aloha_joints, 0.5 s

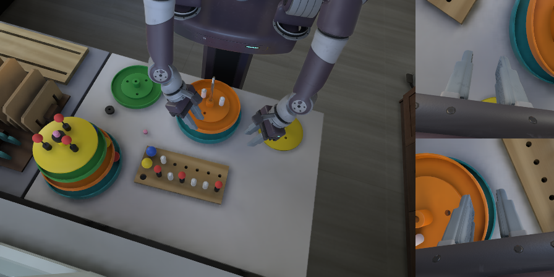R joints -2 19 41 102 77 30 39, 418 -72 132, 15 49 -86, 94 -33 -2, 32. L joints 2 25 33 102 66 26 46, 436 114 122, 14 -40 -91, -94 -33 0, 32. Torso joints 709. Base. Camera 837 -24 887, -44 0 -90, -16 98 8
[0.042, 0.440, 0.580, 1.782, 1.145, 0.461, 0.796, 0.35, -0.028, 0.332, 0.712, 1.784, 1.345, 0.517, 0.673, 0.34, 0.709, 0.000, 0.000, 0.000]

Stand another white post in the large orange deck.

[0.042, 0.440, 0.580, 1.782, 1.143, 0.462, 0.796, 0.35, -0.155, 0.781, 0.320, 1.484, 0.959, 0.479, 1.316, 0.34, 0.709, 0.000, 0.000, 0.000]
